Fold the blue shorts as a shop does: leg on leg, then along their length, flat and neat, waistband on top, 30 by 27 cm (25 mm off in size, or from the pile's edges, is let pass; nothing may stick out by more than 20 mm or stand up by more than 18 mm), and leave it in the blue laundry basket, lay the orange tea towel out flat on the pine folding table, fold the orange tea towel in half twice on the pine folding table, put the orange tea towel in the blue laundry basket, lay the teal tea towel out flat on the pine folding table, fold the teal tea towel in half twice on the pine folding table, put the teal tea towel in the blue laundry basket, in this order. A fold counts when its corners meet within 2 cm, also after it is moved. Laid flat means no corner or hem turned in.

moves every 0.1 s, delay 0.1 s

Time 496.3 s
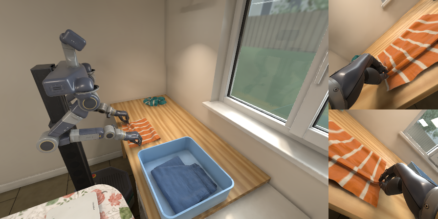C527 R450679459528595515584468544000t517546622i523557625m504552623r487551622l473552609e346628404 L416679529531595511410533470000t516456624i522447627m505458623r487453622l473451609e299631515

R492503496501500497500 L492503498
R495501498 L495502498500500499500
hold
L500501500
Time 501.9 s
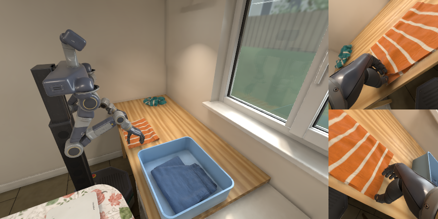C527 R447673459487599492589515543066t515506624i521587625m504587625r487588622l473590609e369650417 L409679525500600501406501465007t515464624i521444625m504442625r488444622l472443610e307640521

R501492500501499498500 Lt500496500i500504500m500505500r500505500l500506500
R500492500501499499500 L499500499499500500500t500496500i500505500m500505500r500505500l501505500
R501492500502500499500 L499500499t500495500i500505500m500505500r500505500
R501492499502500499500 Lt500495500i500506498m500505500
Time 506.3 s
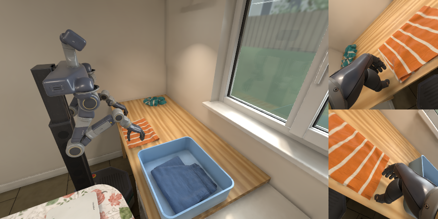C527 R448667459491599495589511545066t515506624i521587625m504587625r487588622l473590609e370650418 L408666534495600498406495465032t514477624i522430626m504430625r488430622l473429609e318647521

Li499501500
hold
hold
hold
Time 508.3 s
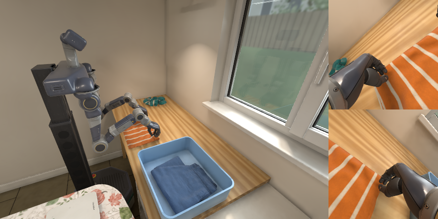C527 R480673478495600501588504548004t515538624i521556625m504556625r487558622l472560609e400657435 L456673530497600495406496465006t515464625i521443626m504443626r488442622l472440609e365657531

L504500499
hold
hold
L499500500
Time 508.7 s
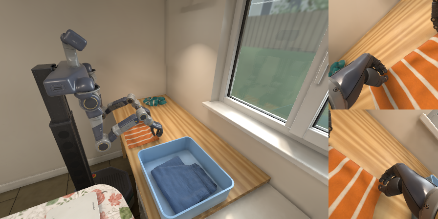C527 R483674479495600501588504548006t515537624i521557626m504557625r487558622l472560609e401657435 L459674529498600495406496465006t515464625i521443626m504443626r488442622l472440609e366656531

hold
R499503500 L499504501
R499509500 L499510500
R499513500 L499514500
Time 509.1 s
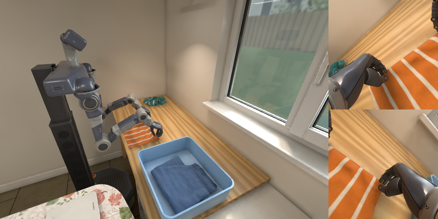C527 R483675479495600501588504548006t515537624i521557626m504557625r487558622l472560609e400657435 L459675529498600495406496465006t515464625i521443626m504443626r488442622l472440609e365657531

R499514500 L499515500
R499514500 L499515500
R499515500 L499515500
R499512500 L499512500
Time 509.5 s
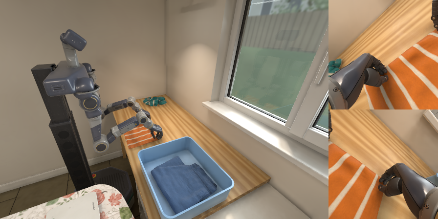C527 R483681480495600502588503548005t515537624i521556626m504557625r487558622l472560609e398657434 L459681529498600495406497465005t515464625i521444625m504444625r488442622l472440609e362657531

R497511499i500502500 L498512499
R498509499m500502501 L498510499m499498501
R498508499i500502500 L498509499500500502500i501498501
R499507499t500499500m500502501 L498508499m499497501
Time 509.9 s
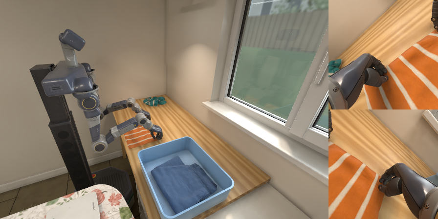C527 R483681480497600502588502548005t515537624i521557625m504556624r487558622l472560609e398657433 L459682529499600496406498465005t515464625i521444625m504444625r488442622l472440609e362657531

Rm500502502 L498507499i501497500m500497501
R499506499 L498506499
R498505499i500502501m500503502 Li500496501
Li500497501m500497502
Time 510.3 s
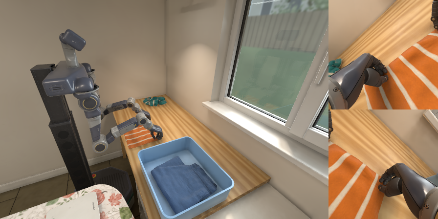C527 R483681480496600502588502548005t515537624i521557625m504556625r487558622l472560609e398657434 L459682529499600496406497465005t515463624i521443625m504443624r488442622l472440609e362657531

Rm499503502
Rt500499501m499504503
Ri501502501
hold
Ri501502501 Lm500496502
Rm500504502 Lt500501500i500496502
R499499499m500505502 L498499500
R499487499 L498486500m500496503
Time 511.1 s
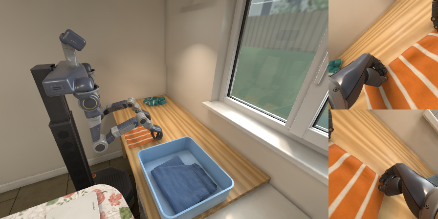C527 R482681480496600502588502548006t515537625i521557626m504557625r487558622l472560609e398657434 L459681529499600496406497465006t515463624i521443625m504443625r488442622l472440609e362657531

R498479503i500501500 L498478504
R493479509i499499500m500499500 L494479510i500502499m500502499
R488485516t500500499i499499499m500497498 L488486517i500503499m500503498
R486491522 L485492523m500503498
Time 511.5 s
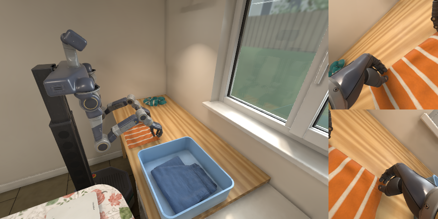C527 R481674482495600501588504548009t515536625i521558626m504560627r487558622l472560609e401657435 L457674533498600496406497465009t515464624i521441626m504440627r488442622l472440609e363657531

R485498525m500498499 L485498525
R485505524 L486504525
R489506517 L489506519
R494503507 L495503508
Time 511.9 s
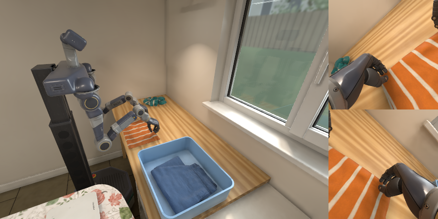C527 R475674493495600501588504548007t515536624i521558625m504558625r487558622l472560609e401657435 L451674544498600496406496465007t515464624i521442626m504442625r488442622l472440609e358657530

hold
hold
hold
R500499500
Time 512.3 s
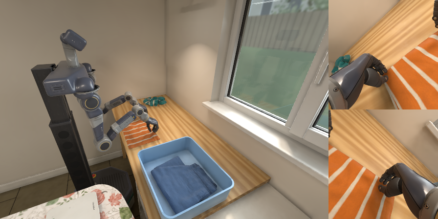C527 R474674494495600501588504548007t515536624i521558625m504558625r487558622l472560609e401657435 L451674544498600496406496465007t515464624i521442626m504442625r488442622l472440609e358657530

R500500500 L499501500
R499506500 L499506500
R499513500 L499512500
R499515500 L499515500
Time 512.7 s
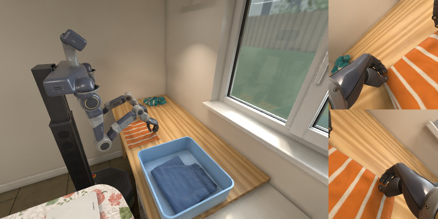C527 R475676494495600501588504548007t515536624i521558625m504558625r487558622l472560609e400657435 L451676545498600496406496465007t515464624i521442626m504442625r488442622l472440609e357657530

R499515500 L499515500
R499515500 L499515500
R499514500 L499514499
R498513499r500497500l500497500 L498513499t500499500i500499500
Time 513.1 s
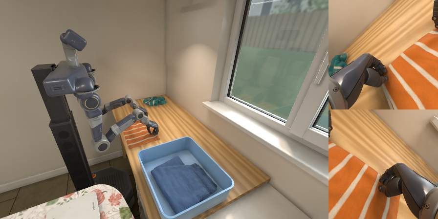C527 R475682494496600502588502548006t515535624i521556625m504556624r487558622l472560609e398657433 L451681545499600496406498465006t515465624i521444625m504444624r488442622l472440609e355657529

R498511499t501505499i500499500m501500500r500495500l500495500 L498511499
R499509499t501509498i500497499m500499500l500495500 L499509499i500499500m500498501
R499508499 L499508500i500499500
R498507499m500499500 Lm500498502
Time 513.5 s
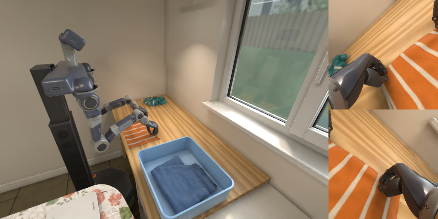C527 R475682494497600502588502548003t515538624i521556624m504555624r487553622l472555609e398657433 L451681545499600496406498465006t515464624i521444625m504444624r488442622l472440609e355657529

R498506499t501506498r500499500l500499500 L498507499t501499500
R499505499t500504499 L499506499i500498501m500497502
Rt500499500i500499500
R498505499i500500501m500501501 L498505499
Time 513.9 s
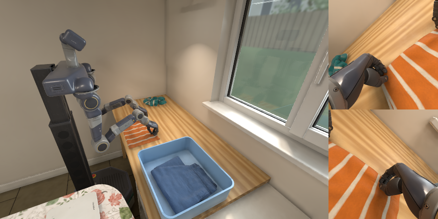C527 R475682494496600502588502548000t516543622i521555624m504554623r487552622l472554609e398657433 L451681545499600496406497465006t515464625i521443625m504444624r488442622l472440609e355657529

Rt500498501i500501501 Lm500496503
Rt500498501m500502501
Rt500498501r500499500
Rl500499500
Rt500497501m500501501 Lm499495503
R498503499i500502501 L499503499
R498492499t500496501 L498492499
R498479500 L497481499m500494502
